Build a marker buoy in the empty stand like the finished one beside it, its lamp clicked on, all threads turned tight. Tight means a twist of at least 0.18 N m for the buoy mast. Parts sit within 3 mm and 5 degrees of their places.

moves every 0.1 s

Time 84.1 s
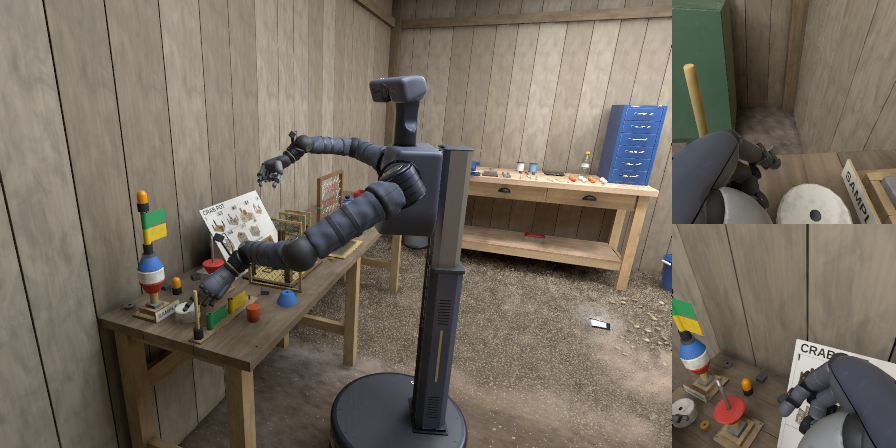C517 R437572620489577437401500517022t515521625i515573626m506544574r490540566l478539560e522545704 L392649531436576514521500598064t515507624i515399625m506456574r490460566l479460559e479592491

L485517504
L487515503
L490511502
L493508501
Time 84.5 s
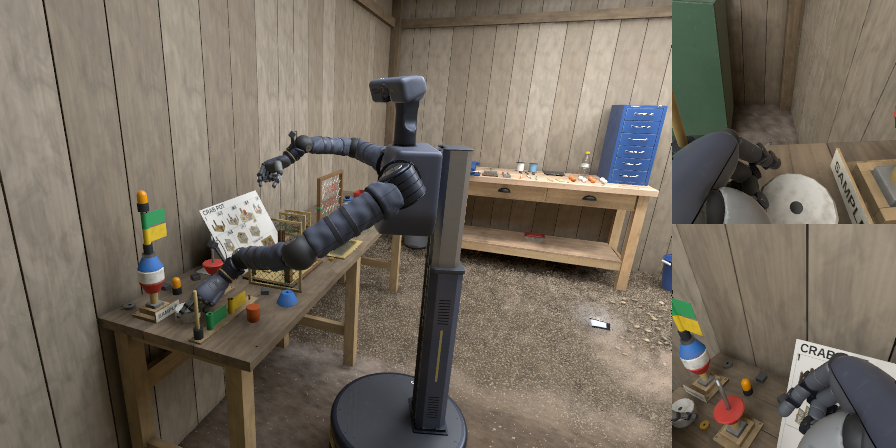C517 R437572620489577437401500517022t515521625i515573626m506544574r490540566l478539560e522545705 L387655532436576514521500598064t515507624i515399625m506456574r490460566l479460559e478594498

L496505501
L498503501
hold
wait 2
Lt500496500i500504500
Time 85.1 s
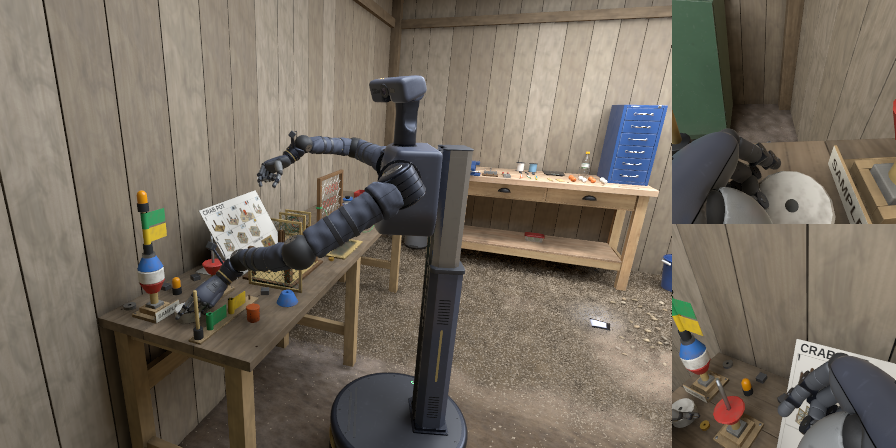C517 R437572620489577437401500517022t515521625i515573626m506544574r490540566l478539560e522545704 L386656532436576514521500598064t515507624i515399625m506456574r490460566l479460559e478595500

L500499500
Lt500496500i500504500
Lt500497500i500504500
Lt500496500i500505500
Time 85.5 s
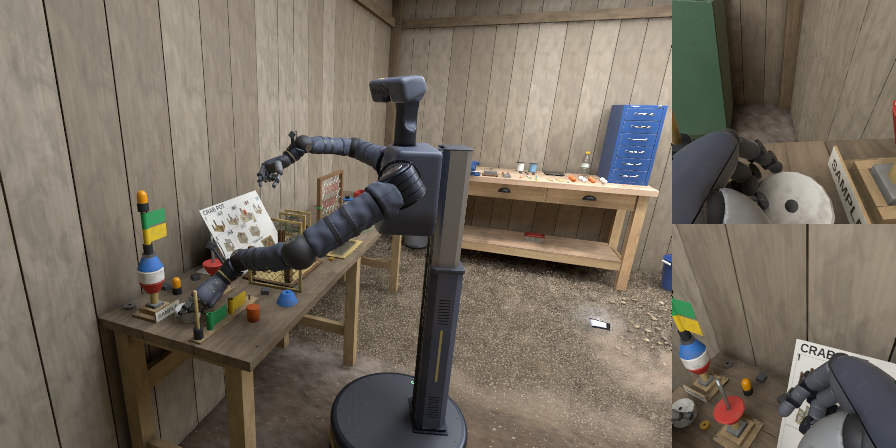C517 R437572620489577437401500517022t515521625i515573626m506544574r490540566l478539560e522545704 L386656532436576514521500598056t515502625i515405625m506456574r490460566l479460559e478595500

Li500505500
Lt500497500i500504500
Lt500497500i500505500
Lt500497500i500505500
Lt500501500i501500500
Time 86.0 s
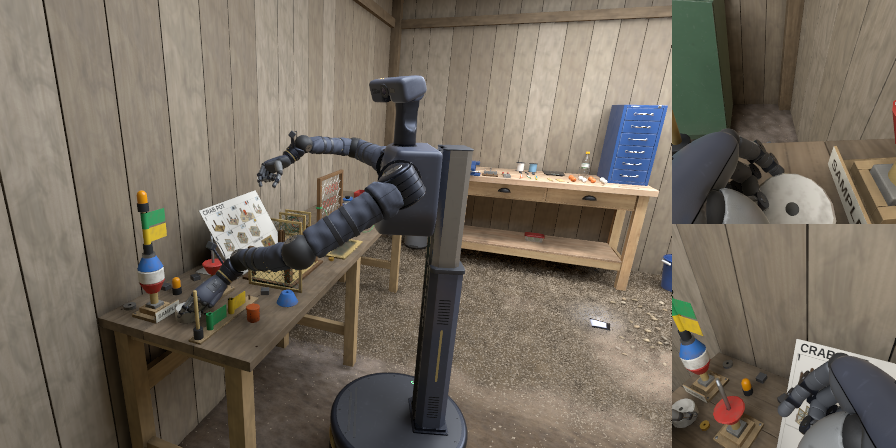C517 R437572620489577437401500517022t515521625i515573626m506544574r490540566l478539560e522545704 L386656532436576514521500598050t515499625i515411625m506456574r490460566l479460559e478595500

Lt500494500i500506500m500500499r500500499
L500499500t501487500i501512500m500500497r500500497l500500497
L500493500t501481500i501517500
L501486500i501517500m500500497r500500497e497493494
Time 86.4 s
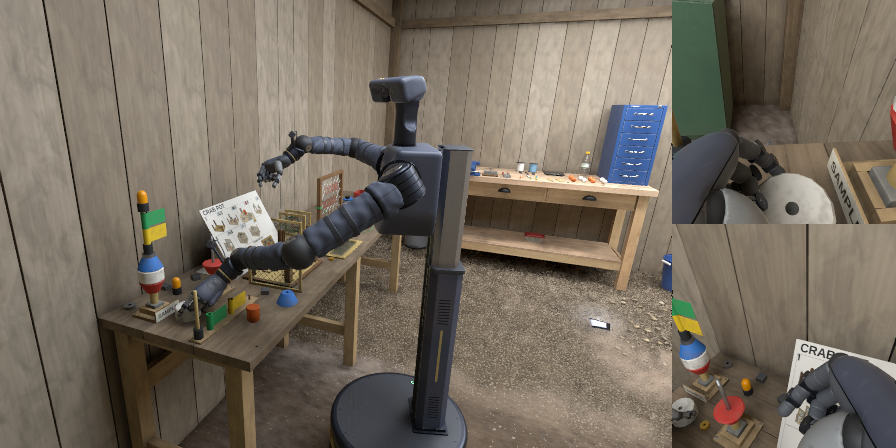C517 R437572620489577437401500517022t515521625i515573626m506544574r490540566l478539560e522545704 L386654532436576513521500598047t515497625i515412625m506456571r490460563l479460557e478594499

L502479502t500481499i501520499m500500497r500500497l501499498e496490491
L505474506500501501500m500500497l501499498e497489489
L508468511500503500500i501519499m500500497r500500497l501499498
L511463516500504500500t501482500m500500497r500500497l500500498
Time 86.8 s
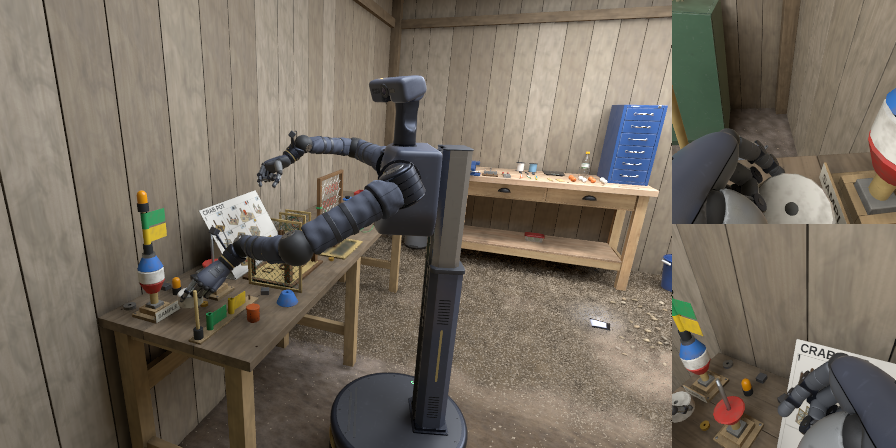C517 R437572620489577437401500517022t515521625i515573626m506544574r490540566l478539560e522545704 L389642536436576515523500597047t515496624i515412625m506456568r490460560l479459554e476590495

L514460521500506500500
L517457524500508500500m500500497r500499497l500500498e495484491
L518456525500509500500e494482492
L518456526500510500500e494483495
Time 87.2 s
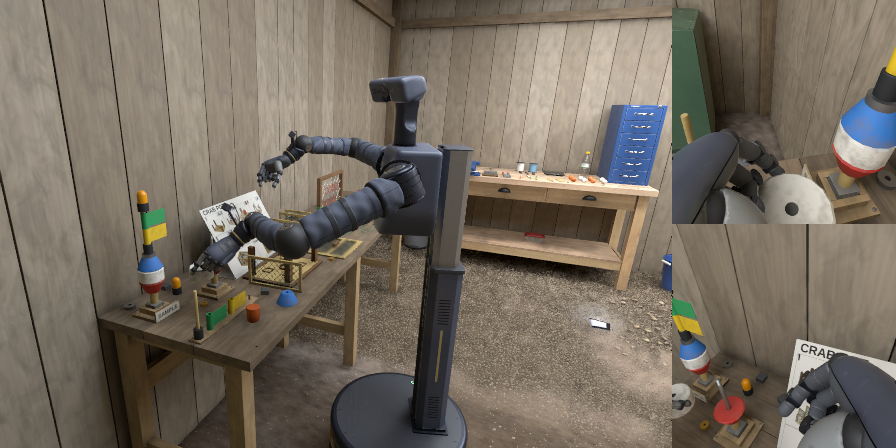C517 R437572620489577437401500517022t515521625i515573626m506544574r490540566l478539560e522545704 L396624546438575523535500594047t515496624i515412625m506456565r490459557l479459552e474583491

L518457527500510500500t502481500m500499498r500499499l500499499e494484498
L518458527500510500500e494484500
L517461526500509500500e493485504
L515464525500507500500r499499499e493486507
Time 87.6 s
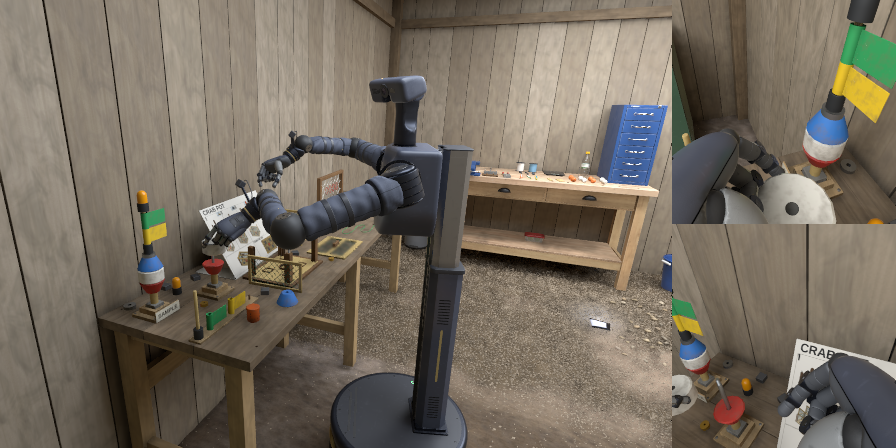C517 R437572620489577437401500517022t515521625i515573626m506544574r490540566l478539560e522545704 L403607558442575531547500588047t515496625i515412625m506455563r490459557l478458552e472577491

L512468523500505500500
L510473522500504500500
L507479520500503500500
L504485518
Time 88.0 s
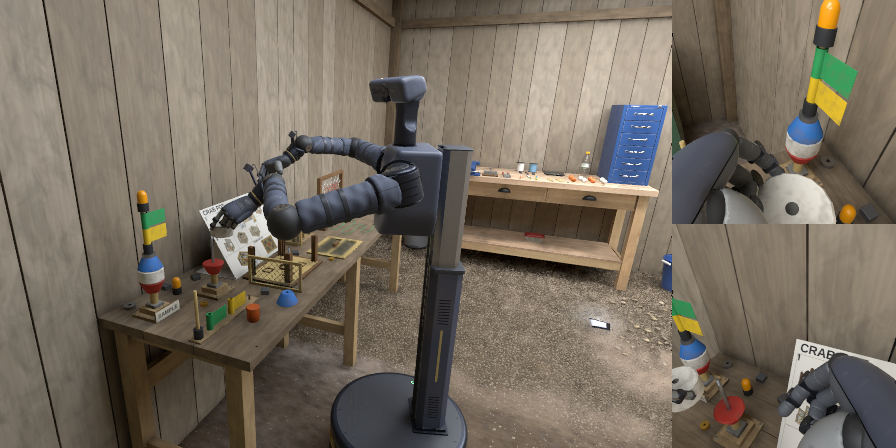C517 R437572620489577437401500517022t515521625i515573626m506544574r490540566l478539560e522545705 L407596567444575534552500586047t515496625i515412625m506455563r490458556l478458551e469572496

L499495513500501500500
L495504508
L495505503
hold
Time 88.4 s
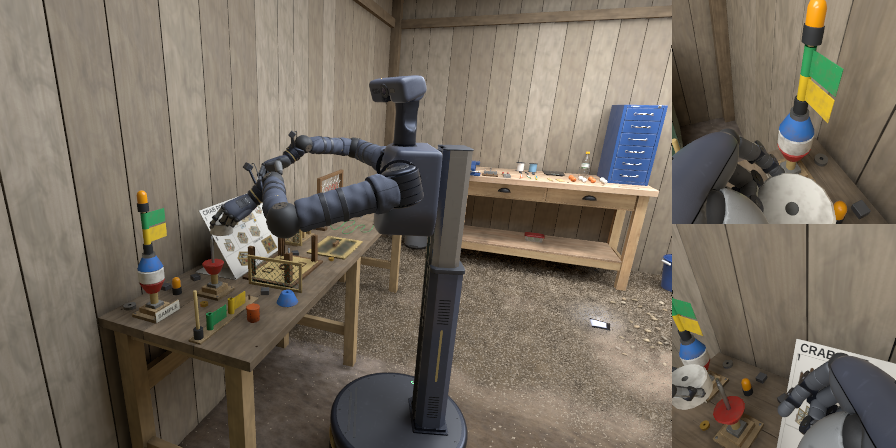C517 R436572620489577437401500517022t515521625i515573626m506544574r490540566l478539560e522545704 L406596570444576534552501585047t515496625i515412625m506455563r490458556l478458551e468572500

hold
L501500500
hold
hold
L493501504
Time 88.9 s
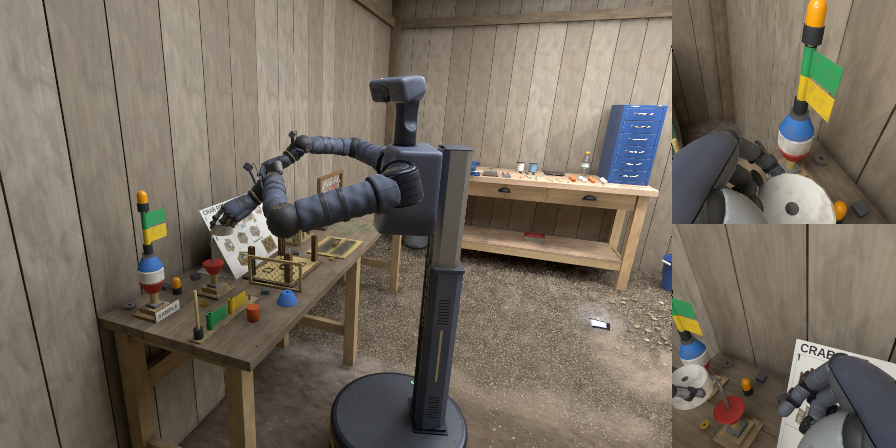C517 R437572620489577437401500517022t515521625i515573626m506544574r490540566l478539560e522545704 L406596570444575534552501585047t515496625i515412625m506455563r490458556l478458551e468572500

L487502507500501499500e497496509
L482503510e497496512
L480504512499501500500e497496515
L483503510
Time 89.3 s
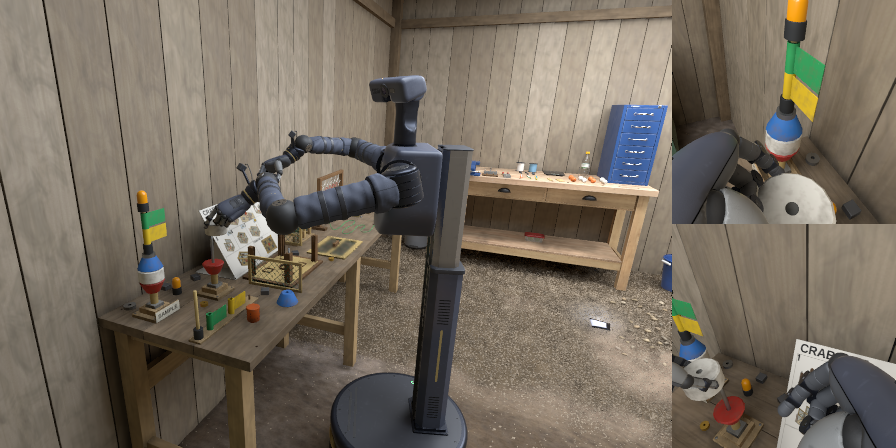C517 R437572620489577437401500517022t515521625i515573626m506544574r490540566l478539560e522545704 L399598574445576534553500585047t515496625i515412625m506455563r490458556l478458551e467571505

L487502507
L492501504500500500500
L495500503
L498502501
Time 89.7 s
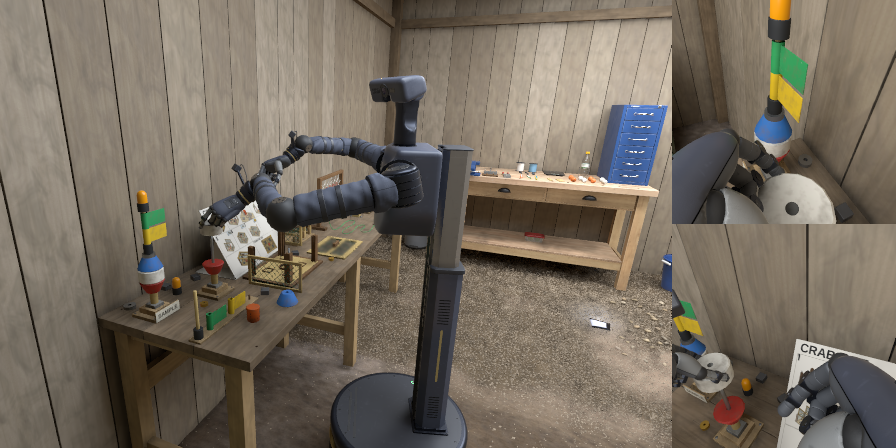C517 R437572620489577437401500517022t515521625i515573626m506544574r490540566l478539560e522545704 L395599577445576534553501585047t515496625i515412625m506455563r490458556l478458551e466571509

L500504500
L501505500t500482499r500499499l500500499
L500505500
L500504500
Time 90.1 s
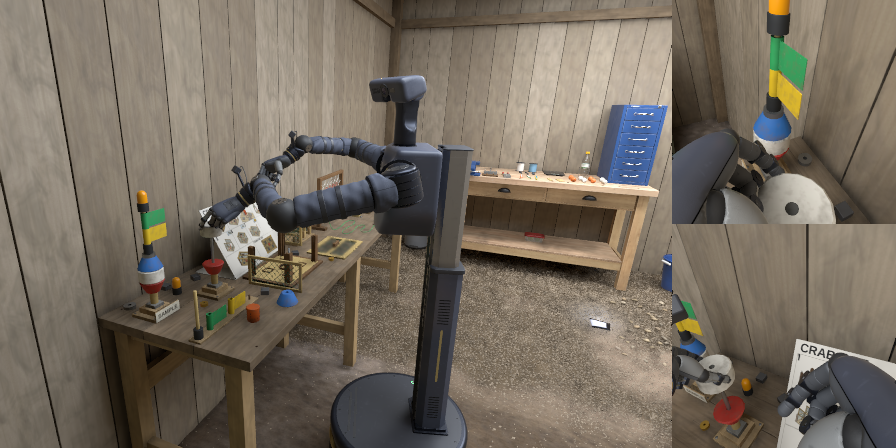C517 R437572620489577437401500517022t515521625i515573626m506544574r490540566l478539560e522545704 L394601577445576534553501585047t515496624i515412625m506455563r490457556l478458551e466572509

L500504499
hold
hold
hold
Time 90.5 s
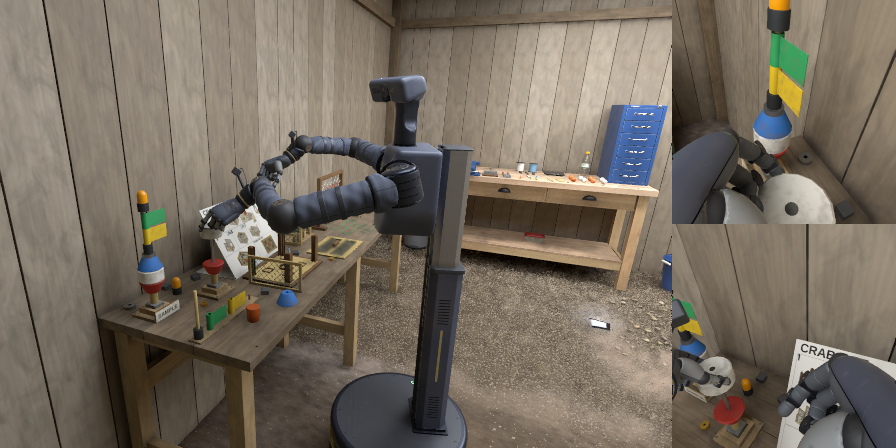C517 R437572620489577437401500517022t515521625i515573626m506544574r490540566l478539560e522545704 L394602577445576534553501585047t515496624i515412625m506455563r490457555l478458551e467572509

L500502500
L500505501500500499500
L501507501
L501506500
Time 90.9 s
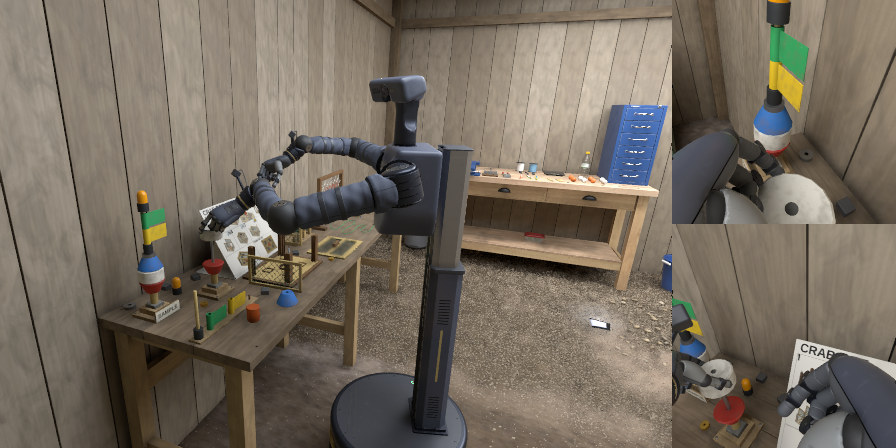C517 R437572620489577437401500517022t515521625i515573626m506544574r490540566l478539560e522545704 L395604577446577534553500585047t515496624i515412625m506455563r490457555l478458551e467573509

L500506500
L500506500
L500504500
hold
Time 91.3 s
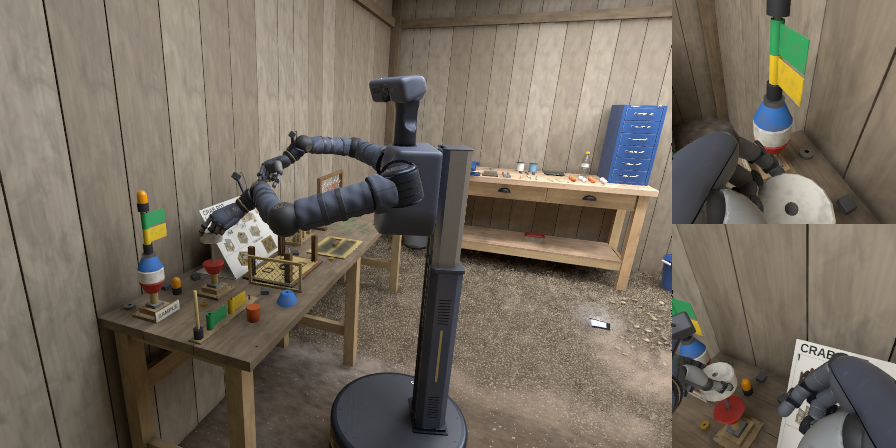C517 R437572620489577437401500517022t515521625i515573626m506544574r490540566l478539560e522545704 L394606577446577534553501584047t515496624i515412625m506455563r490457555l478458551e467575509

hold
hold
L501507500
L501516500e501504500
L500524500
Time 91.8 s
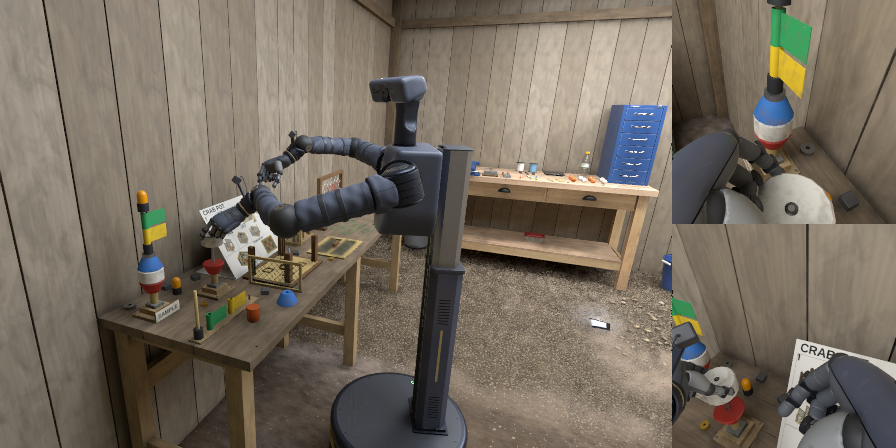C517 R437572620489577437401500517022t515521625i515573626m506544574r490540566l478539560e522545704 L395610577446577534553501584047t515496624i515412625m506455563r490457555l478458551e467576509

L499527500t502481500
L500528500
L501526500
L501521499
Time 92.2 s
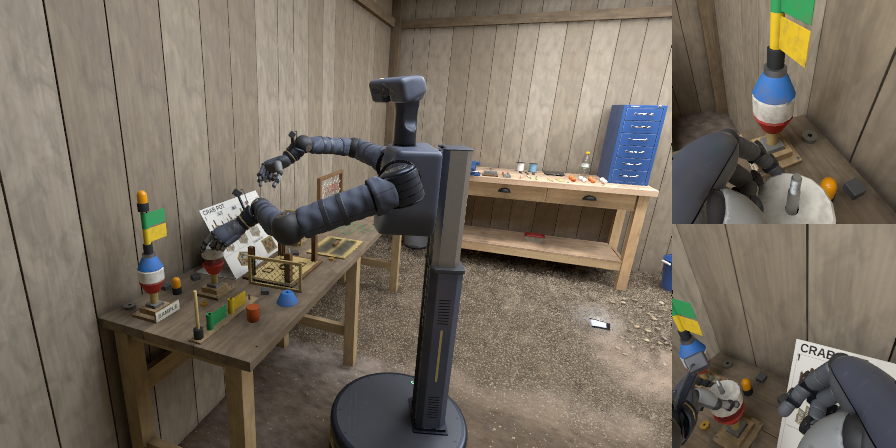C517 R437572620489577437401500517022t515521625i515573626m506544574r490540566l478539560e522545704 L395622577446577534554500584047t515496624i515412625m506455563r490457555l478458551e469581510

L500517499
L500511500
L500508500e500500501
hold
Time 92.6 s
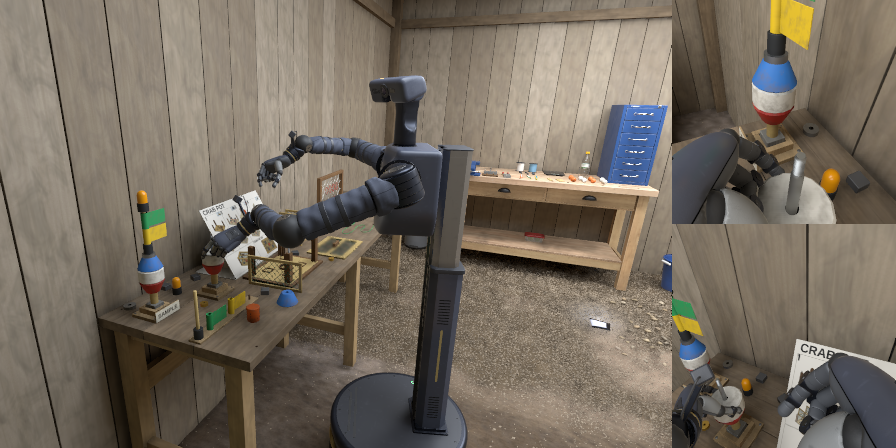C517 R437572620489577437401500517022t515521625i515573626m506544574r490540566l478539560e522545704 L394626577446577534554501584047t516496625i515412625m506455563r490457555l478458551e470583511

hold
R500500500
hold
Lt500486500i501514500
Lt500495500i500505500
Lt500501500i500499500
Lt500502500i500498500
Lt500503500i500497500
Lt500504500i500496500
L501499499t500507500i500492500m500501505r500502504l501501504
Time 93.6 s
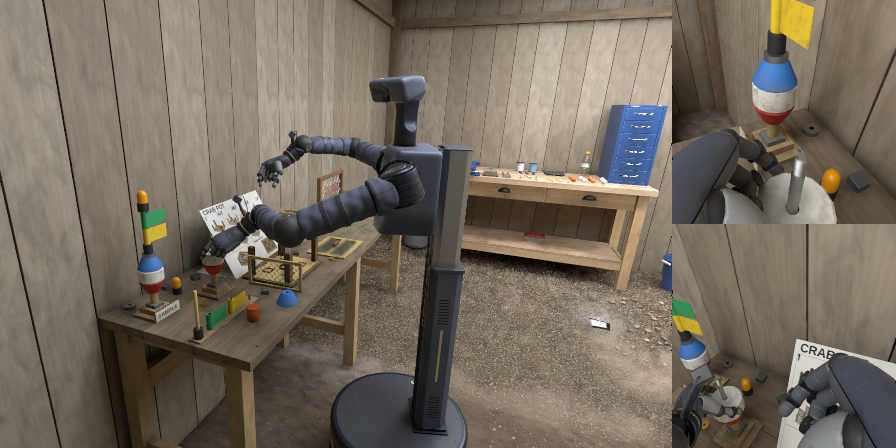C517 R437572620489577437401500517022t515521625i515573626m506544574r490540566l478539560e522545705 L394627577446577534553500585053t516500624i515408625m506455563r490457555l478458551e470583511

L506493497t499505500m500502507r500501504l500501503
L511485493m500501509r500502507l501502506
L516478490m500500506r500501504l500501502
L521475487m500499504r500500502l501502503
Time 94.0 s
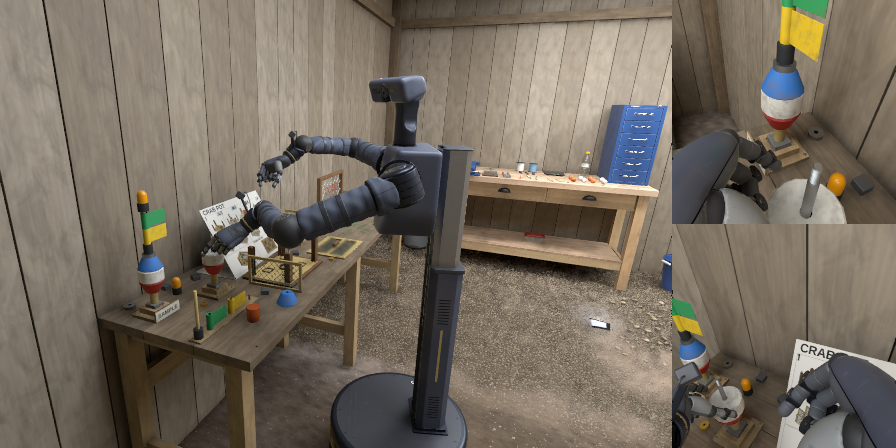C517 R437572620489577437401500517022t515521625i515573626m506544574r490540566l478539560e522545705 L399621574446577534553501585061t515505624i515401625m506457572r490459562l478460556e470582506

L530483486498502499500r500500502l501501503e502494476
L540494485497503497500r500501503l501500504e504497474
L546505485496505496500m500500501l501500502e507503475
L549514486496506495500r500500502l500500501e509507477
